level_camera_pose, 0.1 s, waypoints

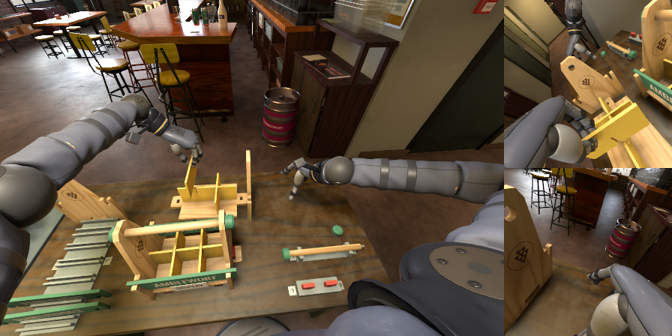R 130 524 431, -38 92 -2, -6 0 100, 96, tips 15 -12 123, 24 105 125, 7 106 126, -10 41 66, -21 39 59. L -206 442 457, 0 100 0, -100 0 -6, 0, tips 15 -38 124, 24 -53 125, 6 -53 126, -10 -43 56, -22 -42 51. Base. Camera 657, 0 72 70, 100 0 0
R533631358462592498494500600096t500500500i500500500m500500500r500500500l500500500 L448610364500600500400500494000t500500500i500500500m500500500r500500500l500500500 B500500500

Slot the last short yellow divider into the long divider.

R533631358462592497494501600096t500500501i500502500 L448613364505600502400506495000t503478491i497512495m499511494l501501501
